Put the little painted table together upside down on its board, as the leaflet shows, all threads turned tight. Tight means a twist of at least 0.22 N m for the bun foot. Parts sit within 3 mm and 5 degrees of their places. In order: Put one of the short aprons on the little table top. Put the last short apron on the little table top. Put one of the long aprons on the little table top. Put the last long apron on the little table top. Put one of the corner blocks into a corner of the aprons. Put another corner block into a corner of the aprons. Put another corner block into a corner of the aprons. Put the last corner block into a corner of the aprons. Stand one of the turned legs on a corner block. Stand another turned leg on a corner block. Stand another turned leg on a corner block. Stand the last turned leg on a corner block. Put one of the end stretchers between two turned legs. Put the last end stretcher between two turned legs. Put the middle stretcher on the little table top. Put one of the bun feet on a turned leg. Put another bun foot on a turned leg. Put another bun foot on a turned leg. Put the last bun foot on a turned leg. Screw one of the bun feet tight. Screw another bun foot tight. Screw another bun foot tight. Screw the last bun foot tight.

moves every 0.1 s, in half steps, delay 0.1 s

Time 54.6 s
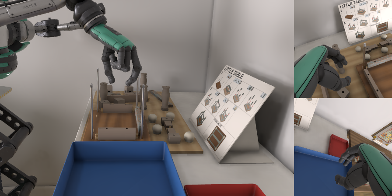C516 R485538426501600499597499477031t515524624i524570625m506570626r490540566l479539559e385515399 L472554583505591460400503494029t515475625i523431626m506431626r490460566l478461560e372520646

L507550543518554496500
L507550543518556496500
L507548543518556496500
L505548544517554494500e522512490
L504550542516554491500e524512489
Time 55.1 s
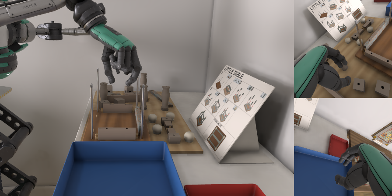C516 R485538426501600499597499477031t515524624i524570625m506570626r490540566l479539559e385515399 L474567595491597476410503543029t515475625i523431626m506431626r490460566l478461560e375524645

L502550543515554489500e527514487
L503550545515554489500
L503548545515554489500
L502550543514554487500
L502548543514554487500
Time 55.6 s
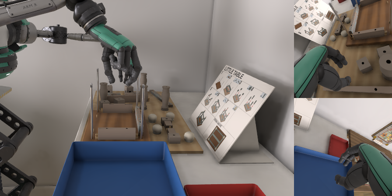C516 R485538426501600499597499477031t515524624i524570625m506570626r490540566l479539559e385515399 L475581608493599492442502581029t515475625i523431626m506431626r490460566l478461560e383528641

L501550541514552487500
L503548530509538491500
L501542517505520496500
L501526506
L499508503502502499500
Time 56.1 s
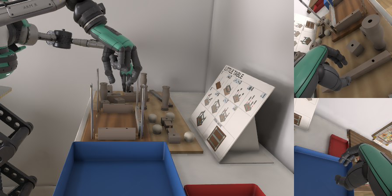C516 R485538426501600499597499477031t515524624i524570625m506570626r490540566l479539559e385515399 L475593616499600501471499596029t515475625i523431626m506431626r490460566l478461560e390533635

hold
hold
L503510501
L508522503
L507532501
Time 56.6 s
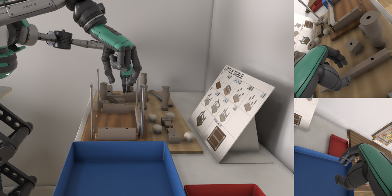C516 R485538426501600499597499477031t515524624i524570625m506570626r490540566l479539559e385515399 L476595616500600502472498596029t515475625i523431626m506431626r490460566l478461560e390534635

L504536500499500498500e507508492
L501534502
L501524502
L500514500
hold
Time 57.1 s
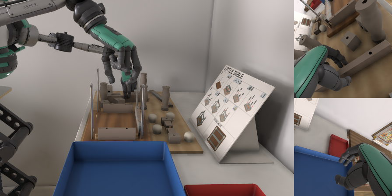C516 R485538426501600499597499477031t515524624i524570625m506570626r490540566l479539559e385515399 L477603617500600501472499596029t515475625i523431626m506431626r490460566l478461560e392536633

hold
hold
Lt501487500i498506500m497506501
hold
Lt501489499i499506500m498507500
Lt500494499i500506500m500508499
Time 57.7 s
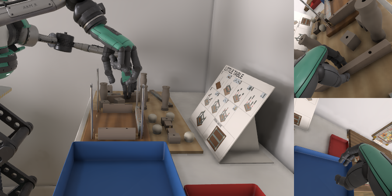C516 R485538426501600499597499477031t515524624i524570625m506570626r490540566l479539559e385515399 L477603617500600501472499596014t516465625i522436626m504436627r490460566l478461560e393537632

Lt500491498i500506500m501509498
Lt500486497i499506500m501509498
Lt501481495i499506500m501510497
Lt501478493i499508499m500511496
Lt499479493i499509498
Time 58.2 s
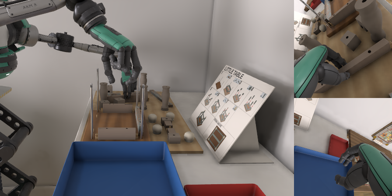C516 R485538426501600499597499477031t515524624i524570625m506570626r490540566l479539559e385515399 L477603617500600501472499596011t516464626i522437628m504438628r490460566l478461560e393537632

Lt498481493
hold
hold
L500476500
L500446500
L499412498
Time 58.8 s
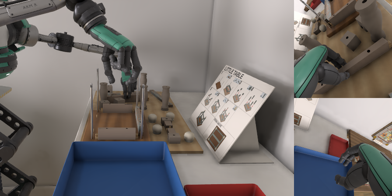C516 R485538426501600499597499477031t515524624i524570625m506570626r490540566l479539559e385515399 L477602617500600501472499596010t515463626i521437628m503438628r490460566l478461560e392536633

L499392498
L497382499e497454512
L497382499e499454507
L497384495e502456504
L497386488500496500500
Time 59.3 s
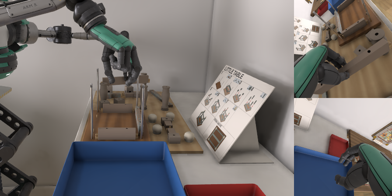C516 R485538426501600499597499477031t515524624i524570625m506570626r490540566l479539559e385515399 L477575617500600501472499596010t515463626i521437628m503438628r490460566l478461560e390526636

L491394471501488502500
L485400452501480502500
L478418429500472500500
L473432413500466500500
L471446403498462501500e474480514
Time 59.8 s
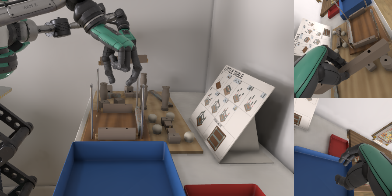C516 R485538426501600499597499477031t515524624i524570625m506570626r490540566l479539559e385515399 L474548607500600502459498591010t515463626i521437628m503438628r490460566l478461560e386518639

L471454399498458501500e480478509
L470458397498458501500e492474502
L469460395500458500500
L468468393500456500500
L468474392498456501500
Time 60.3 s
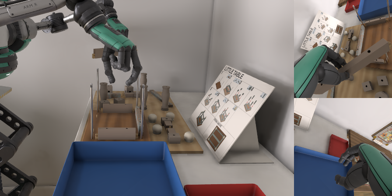C516 R485538426501600499597499477031t515524624i524570625m506570626r490540566l479539559e385515399 L466535580500600502429498570010t515463626i521437628m503438628r490460566l478461560e382512641

L469482391498456501500
L469488391498456501500e543460460
L469494389498454501500e549450449
L467500390498454501500
L467504390499456498500
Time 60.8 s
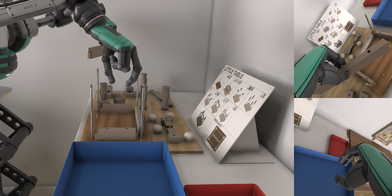C516 R485538426501600499597499477031t515524624i524570625m506570626r490540566l479539559e385515399 L457532551499600502407498536010t515463626i521437628m503438628r490460566l478461560e392502632

L468514393500456500500
L472526401498460501500
L476544414498464501500e546478408
L482566438500474500500e535494429
L489580461500482500500e529514449
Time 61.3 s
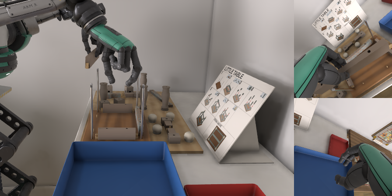C516 R485538426501600499597499477031t515524624i524570625m506570626r490540566l479539559e385515399 L449537524498600501400498500010t515463626i521437628m503438628r490460566l478461560e407493609

L493586481e522528477
L497590495e517534490
L500590500e515536495
L498590501e514538496
L498592501500498500500e515540493
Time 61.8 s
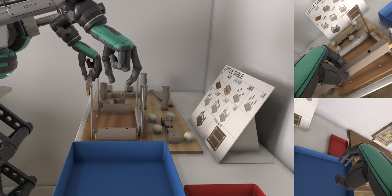C516 R485538426501600499597499477031t515524624i524570625m506570626r490540566l479539559e385515399 L447560519498600501400498492010t515463626i521437628m503438628r490460566l478461560e413499601

L500590500e514540491
L500590500e513542490
L501588502e511542491
L500574500e509536491
L500554500e507526490
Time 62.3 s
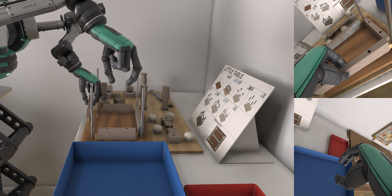C516 R485538426501600499597499477031t515524624i524570625m506570626r490540566l479539559e385515399 L447585519498600501400498491010t515463626i521437628m503438628r490460566l478461560e416511599

L498528501
hold
hold
L500498500
hold
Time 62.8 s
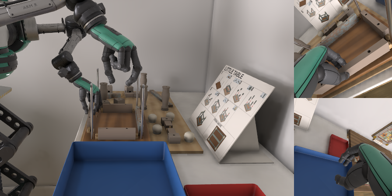C516 R485538426501600499597499477031t515524624i524570625m506570626r490540566l479539559e385515399 L447592519498600501400498491010t515463626i521437628m503438628r490460566l478461560e417514598

L504500500499502498500
L509500500500504496500
L512500503498504492500
L516498501498506490500
L514500502498506492500
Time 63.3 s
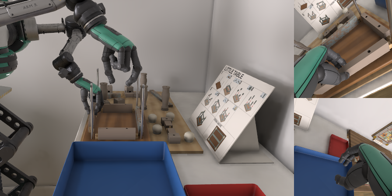C516 R485538426501600499597499477031t515524624i524570625m506570626r490540566l479539559e385515399 L449593519502600500400502494010t515463626i521437628m503438628r490460566l478461560e417514598

L512500503499504494500
L507502501
L502502499
L499504498
L500504500
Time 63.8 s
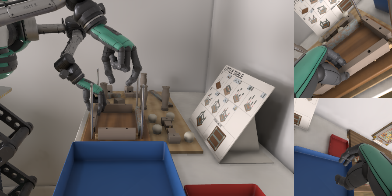C516 R485538426501600499597499477031t515524624i524570625m506570626r490540566l479539559e385515399 L452593519506600499400506496010t515463626i521437628m503438628r490460566l478461560e417515599

L498506501
L498510501
L498512501
L500510500
L500510500
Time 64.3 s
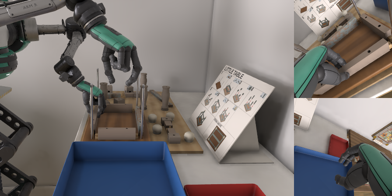C516 R485538426501600499597499477031t515524624i524570625m506570626r490540566l479539559e385515399 L452596519506600499400506496010t515463626i521437628m503438628r490460566l478461560e417516599

L500510500
L500506500
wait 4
L498502501
hold
hold
